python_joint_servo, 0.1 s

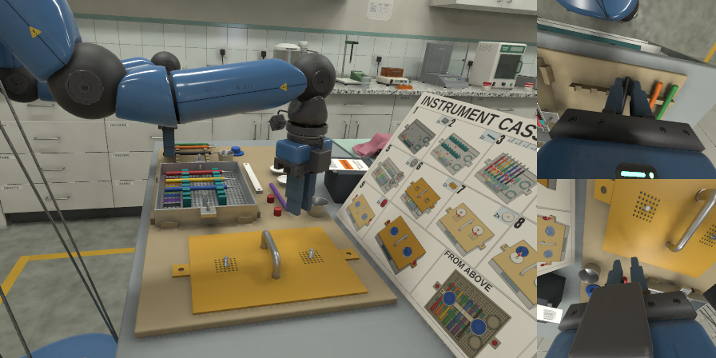R joints -4 27 71 0 -99 65, 598 -176 69, 0 0 -100, -87 -49 0, 18. L joints 9 -11 114 0 -103 -9, 362 259 35, 0 0 -100, -1 100 0, 18. Torso joints 782. Base. Camera 395 -731 355, 23 90 -38, 97 -23 6
right.servo_j([-0.075, 0.480, 1.241, 0.004, -1.721, 1.130])
right.gripper.move(0.018)
left.servo_j([0.153, -0.190, 1.989, -0.001, -1.800, -0.148])
left.gripper.move(0.018)
torso.move(0.782)
base.move(0.000, 0.000, 0.000)

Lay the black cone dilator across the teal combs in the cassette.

left.servo_j([0.153, -0.189, 1.986, -0.001, -1.797, -0.148])
left.gripper.move(0.000)
